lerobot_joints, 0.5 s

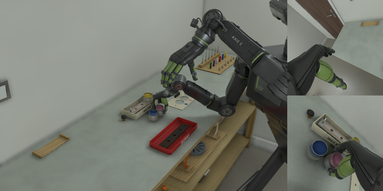R joints 4 12 24 115 -9 -91 29, 395 -460 29, 0 -1 -100, 59 -81 1, 45, tips 15 16 124, 24 76 125, 6 76 125, -10 40 61, -21 40 55. L joints 114 18 -75 81 76 -99 59, 534 44 450, 0 0 -100, -100 0 0, 96, tips 15 12 123, 21 -106 124, 4 -106 125, -13 -107 122, -28 -104 102. Torso joints 450. Base. Camera 965 909 885, -29 -84 -46, -95 33 0
{"right_j1.pos": 3.6, "right_j2.pos": 12.5, "right_j3.pos": 23.8, "right_j4.pos": 115.0, "right_j5.pos": -9.3, "right_j6.pos": -90.9, "right_j7.pos": 28.8, "right_grip.pos": 47, "right_thumb_x.pos": 15.0, "right_thumb_y.pos": 15.9, "right_thumb_z.pos": 124.1, "right_index_x.pos": 23.8, "right_index_y.pos": 76.1, "right_index_z.pos": 125.3, "right_middle_x.pos": 6.0, "right_middle_y.pos": 76.3, "right_middle_z.pos": 125.1, "right_ring_x.pos": -9.8, "right_ring_y.pos": 40.3, "right_ring_z.pos": 60.5, "right_little_x.pos": -20.6, "right_little_y.pos": 39.9, "right_little_z.pos": 54.9, "left_j1.pos": 113.8, "left_j2.pos": 18.3, "left_j3.pos": -74.8, "left_j4.pos": 80.5, "left_j5.pos": 75.7, "left_j6.pos": -98.6, "left_j7.pos": 59.5, "left_grip.pos": 100, "left_thumb_x.pos": 15.1, "left_thumb_y.pos": 12.0, "left_thumb_z.pos": 123.1, "left_index_x.pos": 21.1, "left_index_y.pos": -105.7, "left_index_z.pos": 124.2, "left_middle_x.pos": 4.0, "left_middle_y.pos": -106.2, "left_middle_z.pos": 125.3, "left_ring_x.pos": -12.5, "left_ring_y.pos": -106.9, "left_ring_z.pos": 121.5, "left_little_x.pos": -28.1, "left_little_y.pos": -104.4, "left_little_z.pos": 102.2, "t1.pos": 449.8, "forward.pos": 0.0, "left.pos": 0.0, "turn_left.pos": 0.0}

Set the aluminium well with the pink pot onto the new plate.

{"right_j1.pos": 6.0, "right_j2.pos": 13.8, "right_j3.pos": 24.1, "right_j4.pos": 117.2, "right_j5.pos": -8.8, "right_j6.pos": -95.7, "right_j7.pos": 27.4, "right_grip.pos": 32, "right_thumb_x.pos": 16.1, "right_thumb_y.pos": 33.6, "right_thumb_z.pos": 121.1, "right_index_x.pos": 22.8, "right_index_y.pos": 67.4, "right_index_z.pos": 124.1, "right_middle_x.pos": 5.9, "right_middle_y.pos": 67.4, "right_middle_z.pos": 123.0, "right_ring_x.pos": -10.0, "right_ring_y.pos": 41.3, "right_ring_z.pos": 56.9, "right_little_x.pos": -21.1, "right_little_y.pos": 40.8, "right_little_z.pos": 51.4, "left_j1.pos": 113.8, "left_j2.pos": 18.3, "left_j3.pos": -74.8, "left_j4.pos": 80.5, "left_j5.pos": 75.7, "left_j6.pos": -98.6, "left_j7.pos": 59.5, "left_grip.pos": 100, "left_thumb_x.pos": 15.1, "left_thumb_y.pos": 12.0, "left_thumb_z.pos": 123.1, "left_index_x.pos": 21.1, "left_index_y.pos": -105.7, "left_index_z.pos": 124.2, "left_middle_x.pos": 4.0, "left_middle_y.pos": -106.2, "left_middle_z.pos": 125.3, "left_ring_x.pos": -12.5, "left_ring_y.pos": -106.9, "left_ring_z.pos": 121.5, "left_little_x.pos": -28.1, "left_little_y.pos": -104.4, "left_little_z.pos": 102.2, "t1.pos": 449.8, "forward.pos": 0.0, "left.pos": 0.0, "turn_left.pos": 0.0}
